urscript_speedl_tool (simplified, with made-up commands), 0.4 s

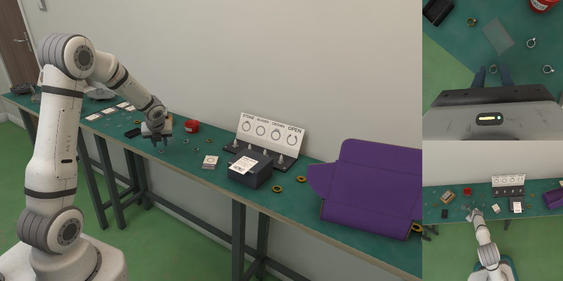R -226 600 1036, -5 89 45, 100 1 9, 32. Base. Camera 1442, -2 50 87, 100 3 0

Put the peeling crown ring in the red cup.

speedl(in_tool([-0.012, 0.000, 0.054, 0.00, 0.00, 0.00]), a=5)
rq_move(180)
set_base([0.000, 0.000, 0.000])
